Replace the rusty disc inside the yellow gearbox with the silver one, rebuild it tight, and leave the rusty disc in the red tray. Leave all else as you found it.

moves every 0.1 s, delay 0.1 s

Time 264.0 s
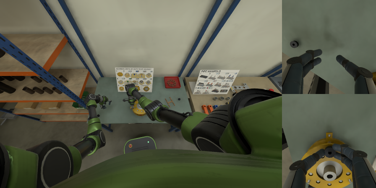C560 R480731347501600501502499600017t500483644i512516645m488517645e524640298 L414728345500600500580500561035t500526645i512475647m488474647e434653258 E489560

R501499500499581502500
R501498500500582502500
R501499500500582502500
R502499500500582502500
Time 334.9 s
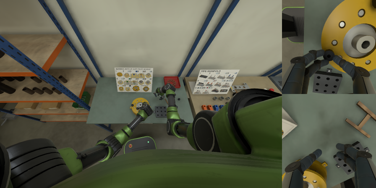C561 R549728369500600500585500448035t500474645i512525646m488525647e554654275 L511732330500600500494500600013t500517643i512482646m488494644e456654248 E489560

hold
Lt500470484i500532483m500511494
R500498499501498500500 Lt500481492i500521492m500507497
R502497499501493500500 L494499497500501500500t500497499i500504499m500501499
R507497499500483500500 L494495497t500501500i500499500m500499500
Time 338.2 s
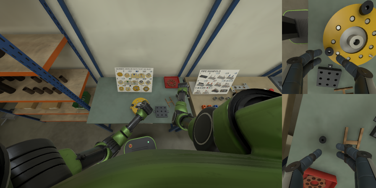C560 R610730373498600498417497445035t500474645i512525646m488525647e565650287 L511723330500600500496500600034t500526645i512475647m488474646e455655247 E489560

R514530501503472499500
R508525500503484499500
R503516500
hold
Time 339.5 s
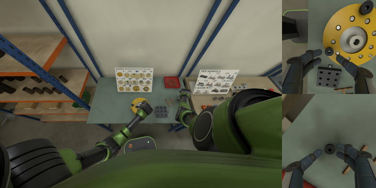C560 R615746373500600500439500421035t500474645i512525646m488525647e571647292 L511723329500600500496500600034t500526645i512475647m488474646e455655247 E489560

hold
Rt500503500i500496500m500496500
Rt500504500m500495500
Rt500504500i500496500m500495500
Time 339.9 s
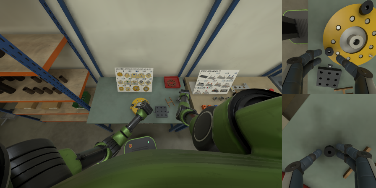C560 R615748373500600500439500421032t500475645i512524646m488524647e572646293 L511723329500600500496500600034t500526645i512475647m488474646e455655247 E489560

Rt500504500i500496500m500495500
Rt500504500i500496500m500495500
Rt500504500i500496500m500495500
Rt500501500i500496500m500495500
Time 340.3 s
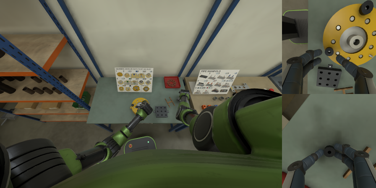C560 R615748373500600500439500421023t500479645i512519646m488519647e572646293 L511723329500600500496500600034t500526645i512475647m488474646e455655247 E489560

Rt500499500i500499500m500500499
Rt500513495i500491497m500490496
Rt500527487i500482492m500480491
Rt500535480i500474488m500473487
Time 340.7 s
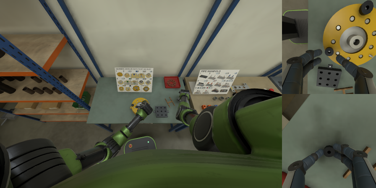C560 R615748373500600500439500421021t500480645i512518646m488517646e572646293 L511723329500600500496500600034t500526645i512475647m488474646e455655247 E489560

Rt500532482i500474488m500472487
Rt500530483i500473487
Rt500529484
hold
hold
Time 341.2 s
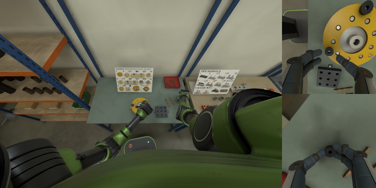C560 R615748373500600500439500421017t500484643i512517646m488517646e572646293 L511723329500600500496500600034t500526645i512475647m488474646e455655247 E489560

R500490499 L491501497500498500500
R498481499 L481503495500496500500
R491469498500498500500 L465505491500493500500
R479461497500495500500 L451508488500490500500
R461461495499491500500 L442509486500488500500
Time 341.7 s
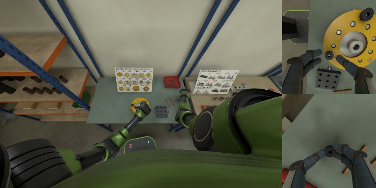C561 R614744373500600500439500421017t500484643i512517646m488517646e570648289 L506724328500600500492500600034t500526645i512475647m488474646e452656244 E489560

R445467494499488500500 L439510485500488500500
R433477494499485500500 L448509487500489500500
R428486494499484501500 L461507490500492500500
R426492493499483501500 L477504494
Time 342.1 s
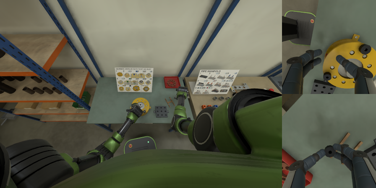C560 R597732372500600500451500413016t500484643i512517646m488517646e560653277 L486727324500600500478501598034t500526645i512475647m488474646e445657235 E489560

R425494493499483501500
R425495493499483501500 L496500499501499501500
R424495493499483501500
R424495493499483501500
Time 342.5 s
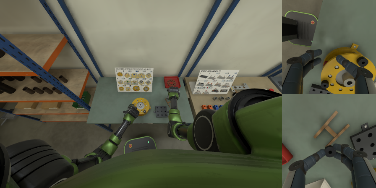C560 R576730371500600498466499406016t500484643i512517646m488517646e556655272 L482728324500600500475500597034t500526645i512475647m488474646e444657233 E489560

R424495493499483501500
R424496493499483501500
R424496493499483501500t500529485i500472486m500472486
R424496493499482501500
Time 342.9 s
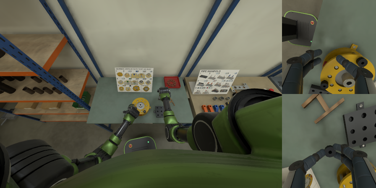C560 R548729369500600497487497401016t500484643i512517646m488517646e551656268 L482728324500600500475500597034t500526645i512475647m488474646e444657233 E489560

R425495493499483501500
R428495493499483501500
R433496494499485501500
R445496495499488501500
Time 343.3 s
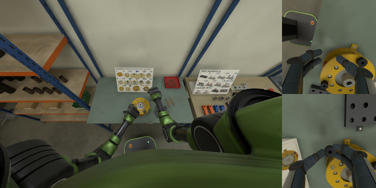C560 R524728367501600496506496400016t500484643i512517646m488517646e548655270 L482728324500600500475500597034t500526645i512475647m488474646e444657233 E489560

R459497496500491501500
R476498497
R488498498500497501500
hold
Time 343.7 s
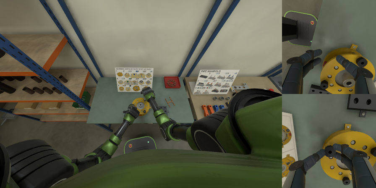C560 R512727366501600496516496401016t500484643i512517646m488517646e546655272 L482728324500600500475500597034t500526645i512475647m488474646e444657233 E489560

R499499499
hold
hold
hold
R500503500
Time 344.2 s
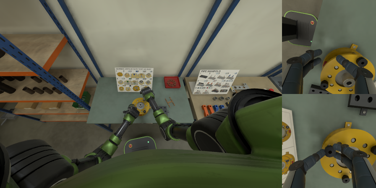C560 R511727366500600496517496402016t500484643i512517646m488517646e545655272 L482728324500600500475500597034t500526645i512475647m488474646e444657233 E489560

R500507501
R500509501
R500509500
R500506499
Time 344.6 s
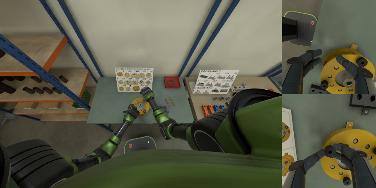C560 R511729367500600496517496402016t500484643i512517646m488517646e545654273 L482728324500600500475500597034t500526645i512475647m488474646e444657233 E489560

hold
R500501499t500528486i500472485
hold
hold
R501499500501519500500
